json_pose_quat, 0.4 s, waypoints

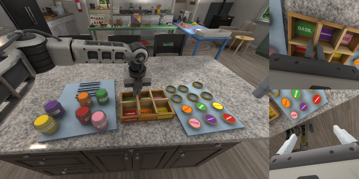R 357 -330 248, 0 0 -100, 0 -100 0, 110. L 474 58 76, 3 1 -100, 26 -97 0, 7. Base. Head 9 42. Camera 123 13 427, 74 12 -67, 16 -99 0
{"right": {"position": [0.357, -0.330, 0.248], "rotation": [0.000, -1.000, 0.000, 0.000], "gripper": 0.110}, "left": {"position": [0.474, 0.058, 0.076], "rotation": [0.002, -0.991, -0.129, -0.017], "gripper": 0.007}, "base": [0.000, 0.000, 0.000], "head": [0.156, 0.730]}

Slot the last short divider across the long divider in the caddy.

{"left": {"position": [0.474, 0.058, 0.071], "rotation": [0.002, -0.992, -0.130, -0.007], "gripper": 0.000}, "head": [0.158, 0.730]}
